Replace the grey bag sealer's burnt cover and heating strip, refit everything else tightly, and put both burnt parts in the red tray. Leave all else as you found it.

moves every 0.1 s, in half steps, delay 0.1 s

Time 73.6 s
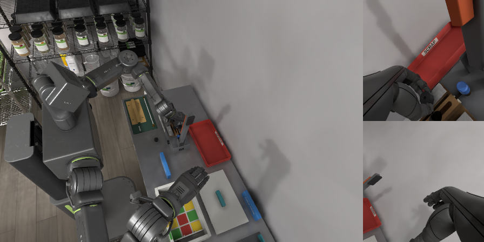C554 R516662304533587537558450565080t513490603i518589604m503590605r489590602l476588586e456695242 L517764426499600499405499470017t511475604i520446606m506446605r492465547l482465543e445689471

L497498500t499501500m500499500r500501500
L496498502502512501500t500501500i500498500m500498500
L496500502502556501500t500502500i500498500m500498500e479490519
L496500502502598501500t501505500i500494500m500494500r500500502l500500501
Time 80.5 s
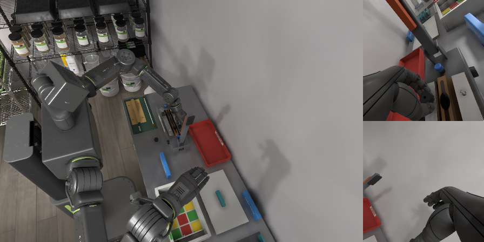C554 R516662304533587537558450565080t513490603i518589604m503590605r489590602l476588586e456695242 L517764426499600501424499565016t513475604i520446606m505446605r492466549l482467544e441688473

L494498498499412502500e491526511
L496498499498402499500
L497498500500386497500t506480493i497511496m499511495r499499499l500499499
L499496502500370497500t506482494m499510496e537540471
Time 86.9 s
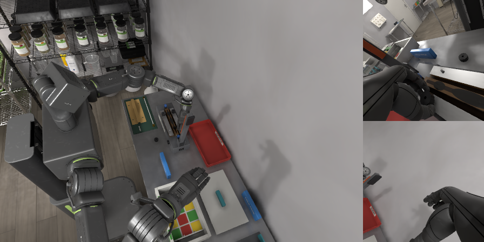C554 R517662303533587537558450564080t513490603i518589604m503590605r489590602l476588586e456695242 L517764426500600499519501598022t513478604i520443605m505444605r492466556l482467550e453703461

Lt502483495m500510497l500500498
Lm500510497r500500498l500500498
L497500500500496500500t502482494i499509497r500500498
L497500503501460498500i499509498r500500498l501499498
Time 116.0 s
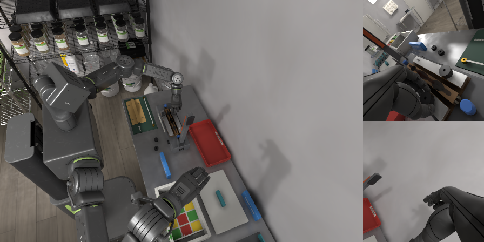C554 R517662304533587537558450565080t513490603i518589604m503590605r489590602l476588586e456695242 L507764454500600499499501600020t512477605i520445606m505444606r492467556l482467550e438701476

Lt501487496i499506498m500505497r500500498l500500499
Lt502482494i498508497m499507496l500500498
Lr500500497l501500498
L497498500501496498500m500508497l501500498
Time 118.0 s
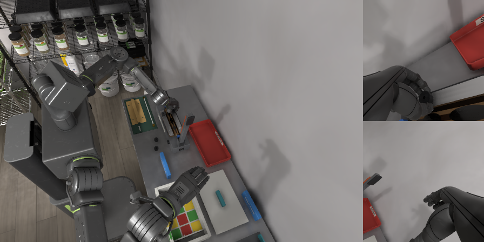C554 R516662304533587537558450565080t513490603i518589604m503590605r489590602l476588586e456694242 L506764454500600498432499427016t511474604i520446605m504445605r491465548l482465543e431692481

L497498500503378503500t502490497i499505498m500505498e609424396
L497496500503426503500t499500500i499500500m500500501r500501500e569444425
Lt499501500i499499500m500499500
Lt500502500i500499500m500499500e515482479
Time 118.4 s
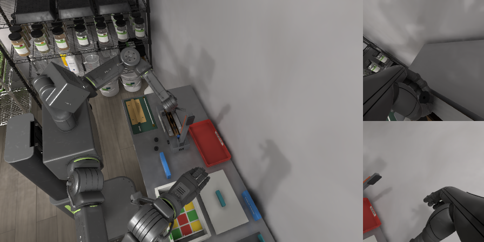C554 R517662303533587537558450565080t513490603i518589604m503590605r489590602l476588586e456694242 L507764454500600500489500401018t510475604i521445605m504443606r491465547l482465543e448680466

L494500500500528500500t501502500i500498500m500498499
L496500502500576500500t501503500i500497500m500497500
L496500499499618502500t501506500i499494500m500495500r500500502l500501502e428508570
L496498499499640502500t501505500i499496500r500501505l500501504e393546598
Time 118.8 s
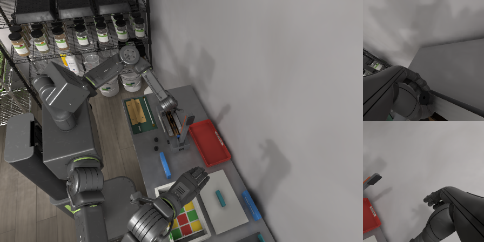C554 R517662303533587537558450565080t513490603i518589604m503590605r489590602l476588586e456694242 L507764454500600500467500406024t511478604i521442605m504441605r491466547l482465543e448677465

L494498500500648500500m501499500e372572604
L493498505500650497500e374570587
L494498508501640496500t500502500r500500502l500500501e402542556
L495500506500624497500t500502500l500500501
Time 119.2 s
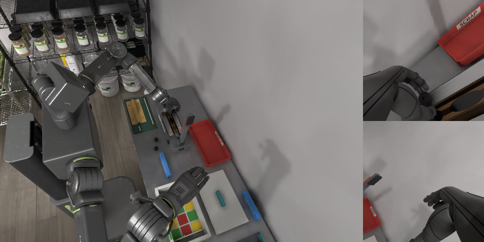C554 R516662304533587537558450565080t513490603i518589604m503590605r489590602l476588586e456694242 L506764453498600500408498462030t513482604i520439605m505439605r492467552l482466547e430685481

L497500503500610497500r500500502l500500501
L502500504498598499500r500500502l500500501e494484500
L502500507500590497500l500500501
L504500508498586496500t498502501r500500501
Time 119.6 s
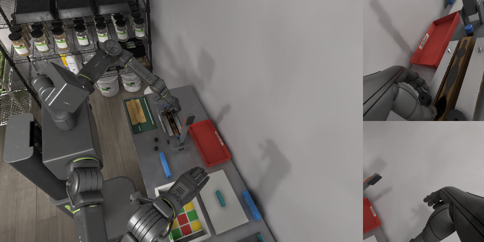C554 R516662303533587537558450565080t513490603i518589604m503590605r489590602l476588586e456694242 L506764454498600501403498525031t514482604i520439605m505439606r492467554l481466548e423685484

L500500506497590497500l501500501
L499500504497608500500l501501502
L499498502497628500500t499499500l501500501
L498498499496644499500l500500501e584554456
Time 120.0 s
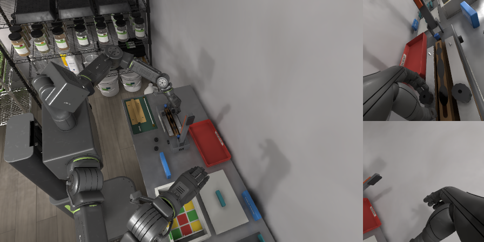C554 R516662304533587537558450565080t513490603i518589604m503590605r489590602l476588586e456695242 L506764455498600502431498572033t512484605i520439605m505439606r492467555l482467550e423693484

L500498497496642499500t500495500i500503500m500503500
L500496497497602497500t501493500i500508500m500506500
L498496496498554499500t501493500i500506500
Lt500494500i500505500m500506500
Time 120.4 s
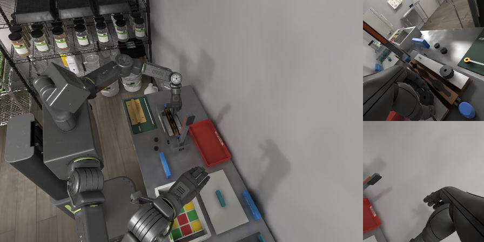C554 R517662304533587537558450565080t513490603i518589604m503590605r489590602l476588586e456695242 L507764454500600500496500600023t513479605i520444606m505443606r492467555l482467550e436701477

Lt500499500i500501500
Lt501491497i499505498m500504498l500500499
Lt502482494i499508497m499507496r500500498l500500498
Lt503477491i499511496m499509495l501500498
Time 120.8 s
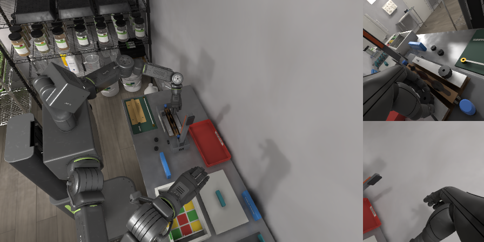C554 R516662304533587537558450565080t513490603i518589604m503590605r489590602l476588586e456695242 L507764454500600500500500600018t512477605i520446605m505446605r492467555l482467550e438701476

Lr500500497l501500498
L497498500500474500500t503478492i498511497m500509497l501500498
L497498500500428500500r500500498e450482534
L496498502503384500500r500500498l500500498
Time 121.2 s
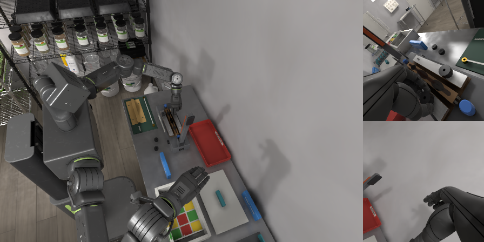C554 R517662304533587537558450565080t513490603i518589604m503590605r489590602l476588586e456695242 L507764454500600500493500600016t512475604i520446605m505447605r492467552l482467547e437701476

L496498502501360498500
Re501498498 L494498500500362497500t504479492i498512496m500510496r500500498l500500498e429444534
L496498499498380496500
L496498499497398497500e487432502
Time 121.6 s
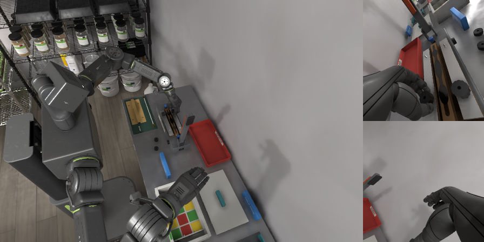C554 R516662303533587537558450565080t513490603i518589604m503590605r489590602l476588586e455694242 L506764454499600502426498567016t512475604i520446605m505446605r492467550l482467545e424695484

L494500498498408499500r500499498l500499498e492460501
L495500496498406499500e488504505
L497498497498400499500
L497498500500388497500
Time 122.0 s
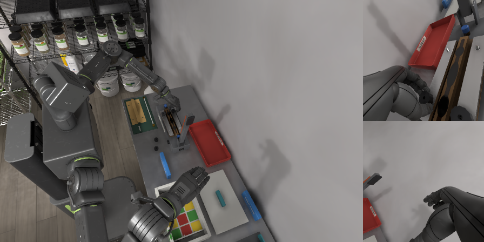C554 R517662304533587537558450565080t513490603i518589604m503590605r489590602l476588586e456694242 L506764454498600500402498518016t510475604i520446605m505445605r492466548l482466543e421687485

L498498499503372497500t507480493m499512495r500499500l500499500
L498498499504360498500e567520470
L500498497503352500500e598496449
L500500497503350500500e620460426
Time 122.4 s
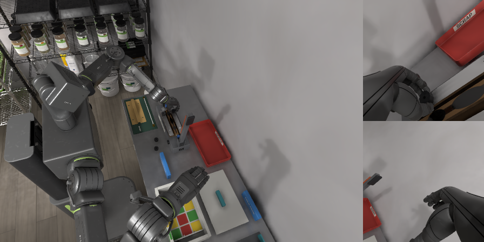C554 R516662304533587537558450565080t513490603i518589604m503590605r489590602l476588586e455694242 L506764454499600499415499448016t512474604i520445605m505446605r492465548l482465543e425693483

L500500497503350500500i498513496m500510496r499499499e632428400
L498498499504366501500t502487497i499508498m500506498r500499500e617416392
L498496499504412501500t500498500i500502500m500501500r500501500e580434415
Lt500501500i500499500m500499500r500501500
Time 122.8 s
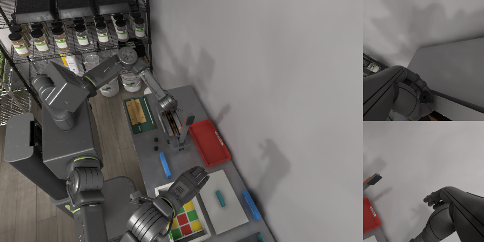C554 R516662304533587537558450565080t513490603i518589604m503590605r489590602l476588586e455694242 L506764454500600499480499402017t512475604i520445606m505446605r492465547l482465543e445684470

Lt501502500i500499500m500499500e519480474
L496498502500516500500i500499499m500499499
L497498503500560500500t501503500i500498500m500499500
L497500500500606500500t500506500i500495500m500495500r500500502l500501502e438494558
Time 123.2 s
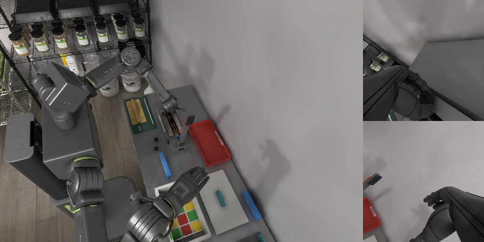C554 R516662304533587537558450565080t513490603i518589604m503590605r489590602l476588586e455694242 L507764454500600500485500401022t512477604i520443605m505443605r492466547l482465543e449678464

L496500499500636500500t500505500m500495500r500501505e404528589
L494500500500648500500i500498500r500500504l501502504e379566602
L495498503500650500500m500499500r500500502l500500503e376570591
L494498508500644497500t498503500r500500502l500500503e396550564
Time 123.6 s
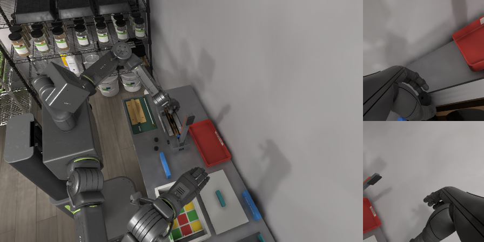C554 R516662303533587537558450565080t513490603i518589604m503590605r489590602l476588586e455694242 L507764453498600499421498438028t514479604i520439606m505438605r492466552l482466546e437681476

L495498506500628497500t498505501l500500502e431518536
L496498505498612496500t497507501r500500502e464488514
L499500504500600497500t498506501r500500502e490484502
L500500506500592497500m501501500l500500501
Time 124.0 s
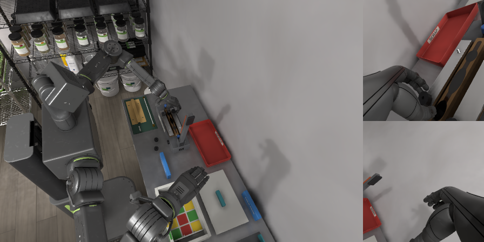C554 R516662304533587537558450565080t513490603i518589604m503590605r489590602l476588586e455694242 L506764453498600500400498507031t513482604i520439606m505438605r492466554l482466549e423686484

L502500507500588497500t498504500r500500502
L502500507498586499500r500500501
L500500506497600500500t498501500l501501501
L499500502497622500500
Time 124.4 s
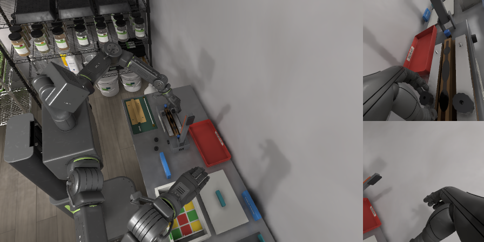C554 R516662304533587537558450565080t513490603i518589604m503590605r489590602l476588586e456694242 L506764455499600502417498555034t512486605i520439606m506439605r492466555l482466549e422688484

L498498499496640499500t501497500e574560463
L500498497496648499500t501498500i500502500m500501500
L500496497496616499500t501493500i500506500m500507500
L498498496498568499500t501488500m500505500
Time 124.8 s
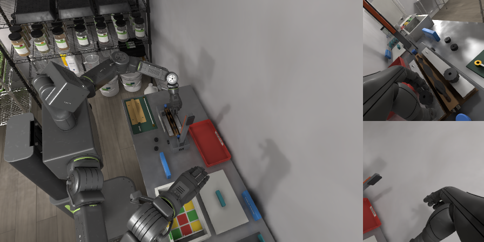C554 R516662304533587537558450565080t513490603i518589604m503590605r489590602l476588586e455694242 L507764455500600501480499598031t512484605i520440606m506440605r492466555l482467550e432699480

Li500506500m500505500
Lt500498500i500506500m500505500
L496498502t501494498i499504499m499503499l500500499
Lt502485495i499507497m499507497r500500498l500500498
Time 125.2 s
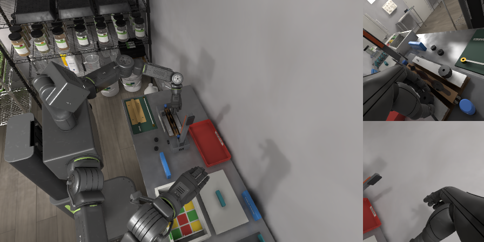C554 R516662304533587537558450565080t513490603i518589604m503590605r489590602l476588586e455694242 L507764454500600500499500600020t512478605i520446606m506446606r492466555l482467550e438701476

L499500502500500500500t503477491i498509496m499509495
Lt502482494i499508497m500507496r500500497l501500498
L497498500t502486495i499507498m500506497l501500498
L497498500500486500500t502487496m500506498r500500498
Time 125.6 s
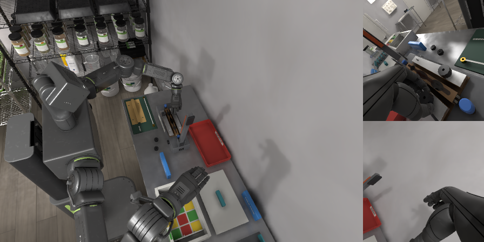C554 R516662304533587537558450565080t513490603i518589604m503590605r489590602l476588586e455694242 L507764454500600500500500600017t512476604i520446605m505446605r492467553l483467548e438701476

L497498500500442500500r500500498l500500498e460486529
L497498500500396500500r500500498l500500498
L494498500501364498500
Re501498498 L494498500500358497500t501484495m500507497r500500498l500500498e421446541
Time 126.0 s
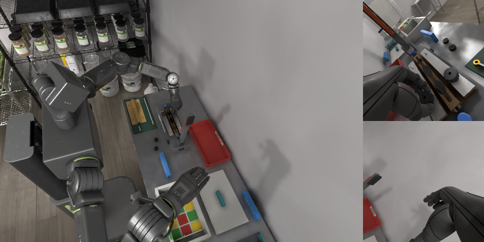C554 R516662304533587537558450565080t513490603i518589604m503590605r489590602l476588586e455694242 L507764454499600501464499593018t513476604i520446605m505446605r492467551l483467545e432699479

L496498499498374496500t502483494i498509497m500508496r500500498l500499498
L496498499497392497500t502481493i498510497m500510496r500499498
L497498497497406497500e492452501
L495498496497408500500l500499499e489492504
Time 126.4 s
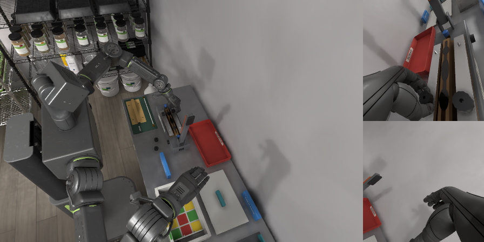C554 R516662304533587537558450565080t513490603i518589604m503590605r489590602l476588586e455694242 L506764454499600501411499546017t512475604i520446605m506446605r492466548l482466544e422689485

L497498497498402499500r499499499
L497498500500392497500
L499498502501378498500t506482494m499512495l500499500
L499498502501364498500
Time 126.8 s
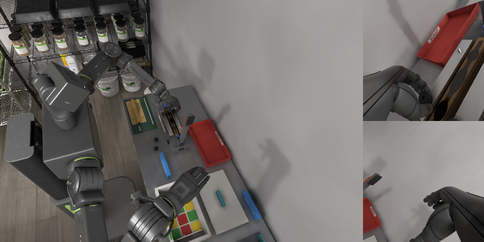C554 R517662304533587537558450565080t513490603i518589604m503590605r489590602l476588586e455694242 L506764454499600500400499492017t510475603i520446605m506444605r491465547l482465543e421690485

Re501500498 L500498500501352498500e589508457
L498498499501348498500r500499499e615468432
L498498499502348501500e630436408
L497498500503356503500t502486496i499508498m500508497r500499500e628418389
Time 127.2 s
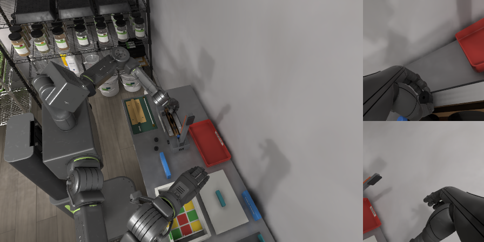C554 R516662304533587537558450565080t513490603i518589604m503590605r489590602l476588586e455694242 L507764454500600498439499421017t512475604i520446605m505445605r491465547l482465543e433692479

L497496500504396501500t501495499i500503499m500503499r500500501e592430407
Lt500501500i500499500m500499500r500501500
Lt501501500i500498500m500499500r500501500e526476467
L494498500500504503500t501502500i499498500m500499500
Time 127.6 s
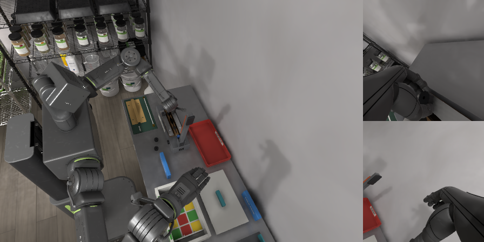C554 R517662303533587537558450565080t513490603i518589604m503590605r489590602l476588586e455694242 L507764454501600500490500401020t512476604i520445605m505443605r491465547l482465543e449680465

L496498502499548502500t500502500i500498500m500498500
L497498500499594502500t500505500i500495500m500496500r500500501l500501501
L496500499499632502500r500502502l500500502e410518584
L494500498500646500500r500501505l500501503e381554603
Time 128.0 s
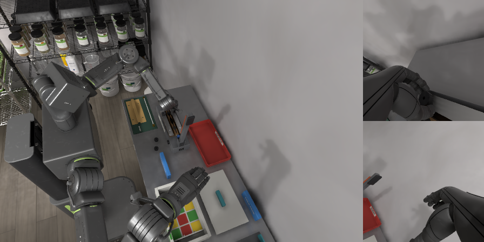C554 R517662303533587537558450565080t513490603i518589604m503590605r489590602l476588586e455694242 L507764454500600500460500408026t512480604i520441605m505440605r492465548l482465543e447677466

L493500502498652499500l501503503e372574599
L495498506500648497500r500500503l501502504e384560575
L496500507500634497500t500502501r500500502
L496500505500616497500r500500502l500500502
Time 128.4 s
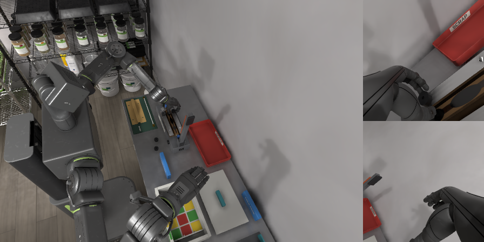C554 R516662304533587537558450565080t513490603i518589604m503590605r489590602l476588586e455694242 L506764454498600500404498471030t513481604i520439605m505439605r492467553l482467548e428686482

L497500503500600497500
L500500506500592497500t498502501r500500502l500500501e493496502
L502500507500586497500l500500501e488538508
L502500507497584497500t497502500e487578512
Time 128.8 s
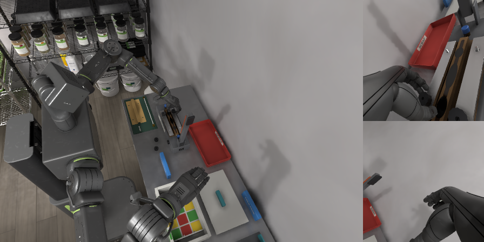C554 R516662303533587537558450565080t513490603i518589604m503590605r489590602l476588586e455694242 L506764454498600501404498529031t514482605i520439605m505439605r492467555l482467549e423684484

L498500506497578497500t498496500i500504500m500503500
L497500503497556497500t499493499i500509500m500509500
Li500505500m500510500
Lt501494500i500503500m500505500
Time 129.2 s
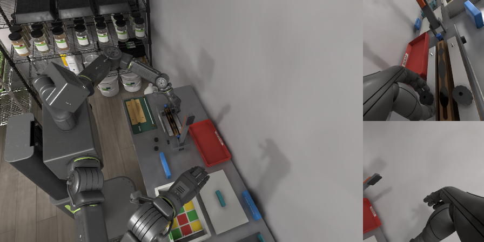C554 R516662304533587537558450565080t513490603i518589604m503590605r489590602l476588586e456694242 L506764455500600501424500565023t512479605i520444606m505444605r492467555l482467550e421695485

Li499500499m500498499
Lt501495499i499505499m500504498
Lt501487496i499508498m499509497r500500498l500499498
Lt502486495i499510498m499511497l501500498
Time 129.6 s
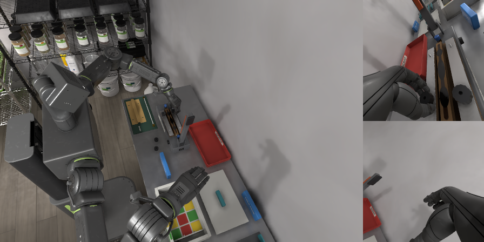C554 R516662304533587537558450565080t513490603i518589604m503590605r489590602l476588586e456695242 L506764454500600500425500566019t512476605i520445605m506444605r492467555l482467550e421696485

Lr500500497l501499498
L496500502500480500500i499507498m500508497l501499498
L496500502500448500500r500500498
L494500500500418500500r500500498l500500498e488470505
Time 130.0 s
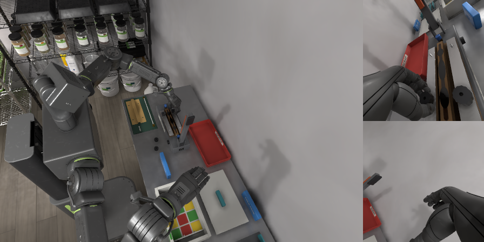C554 R517662304533587537558450565080t513490603i518589604m503590605r489590602l476588586e456695242 L507764454500600500421500562017t512476604i520447605m505446605r492467552l482466547e421696485

L494500498500402500500t502485495i498509497m500509496r500500498l500500498e486490507
L494500498498392499500t502483494i498510496m500511495r500500498
L497500497498384499500t503481493i498511496m500512494r500500498l500500498
L498498499500370497500m500513495r500499498e536520486
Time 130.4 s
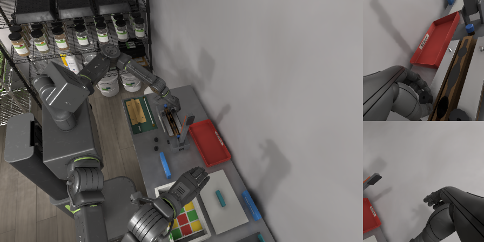C554 R517662304533587537558450565080t513490603i518589604m503590605r489590602l476588586e455694242 L506764454498600500401498511016t510474604i521446605m505445605r492467550l482466545e419693486

L498498499503358497500t505482494l500499498
L498498499503350497500r500499499e592504457
Re501498498 L498500496501348498500e617468436
L498500496500348500500e638412405
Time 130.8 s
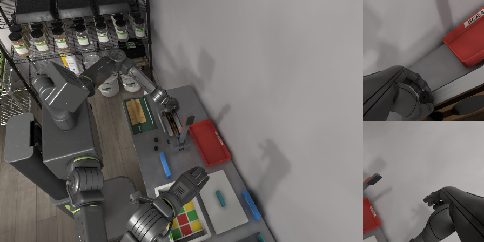C554 R516662304533587537558450565080t513490603i518589604m503590605r489590602l476588586e455694242 L506764454499600499423499436016t512475604i521447605m505445605r492466548l482465543e427696483

L498498499503354500500r500499499e635388384
L497488500506394500500e597404401
L497484500e554444436
L497484500503478500500e519468471
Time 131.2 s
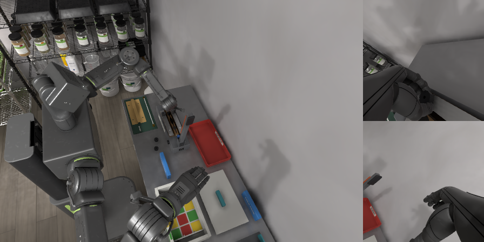C554 R517662304533587537558450565080t513490603i518589604m503590605r489590602l476588586e456694242 L506764454500600500487500401016t513474604i521446605m505445605r492465547l482465543e447682467

Le508488488
hold
Lt502484495i497510497m500509496r499499499
Lt501487496i497508498m500508497
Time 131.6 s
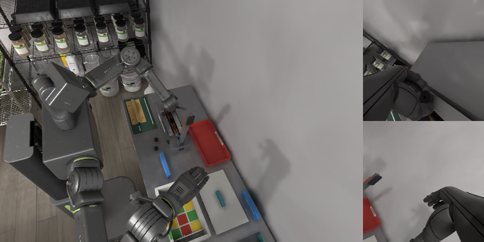C554 R516662304533587537558450565080t513490603i518589604m503590605r489590602l476588586e456694242 L506762454500600500492500400016t513475604i521446605m505446605r492465547l482465543e449678464

Li498508498
L507492504500516500500e500488497
L526478509500546500500m500507497e489476504
L554478514500580500500e481478513
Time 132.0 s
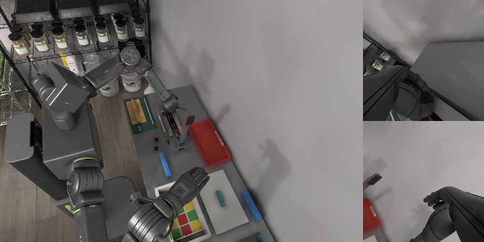C554 R517662304533587537558450565080t513490603i518589604m503590605r489590602l476588586e456694242 L507762454500600500488500401017t513476604i520447605m505446605r491464547l482465543e449677464

L581496519500610500500e473522535
L601516523498626499500t500484495i498509497m500509497e467572551
L612530529498636499500t501482494i498510497m499510496e474594546
L606532532500628497500t501480492i498511496e486582525
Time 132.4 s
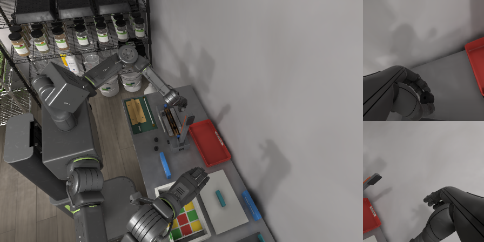C554 R516662303533587537558450565080t513490603i518589604m503590605r489590602l476588586e455694242 L521761456498600499433498426017t513476604i520447605m506446605r491464547l482465543e446679468

L590526529501612496500m499511495
L578520522501596496500t501480493
L568522519500588494500
L552540516500588494500
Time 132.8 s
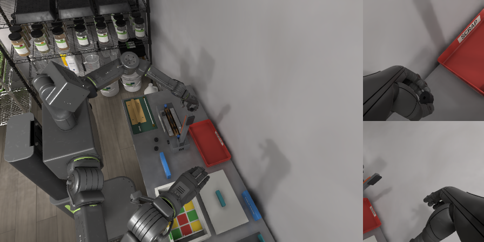C554 R516662304533587537558450565080t513490603i518589604m503590605r489590602l476588586e455694242 L537766460497600500402497482016t512475604i520447605m504447605r491464547l482465543e446691470

L537560513498590496500
L518574510498576496500
L505574504498548496500
L497560500
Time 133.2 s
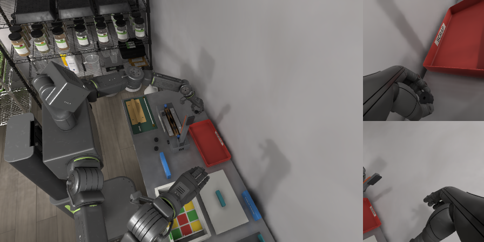C554 R517662304533587537558450565080t513490603i518589604m503590605r489590602l476588586e455694242 L543775462499600500404499529016t512476604i520447605m504447605r491464547l482465543e451708462

L496534499
Lt501490497i499505498m501505498
Lt500499500i500501500m500501500
Lt500501500i500499500m500499500
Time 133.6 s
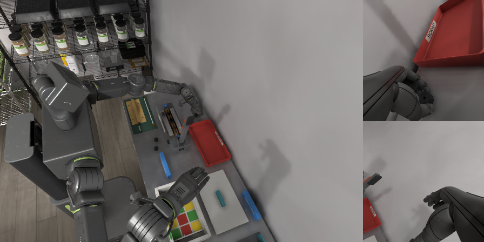C554 R516662304533587537558450565080t513490603i518589604m503590605r489590602l476588586e455694242 L543782462500600500406500534017t512476604i520447605m505446605r491464547l482465543e453715457

Lt500501500i500498500m499499500
Lt500501500i500498500m500498500
Lt500502500i500497500m500497500
Lt501505500i500494500m501494500r500501503l500501503
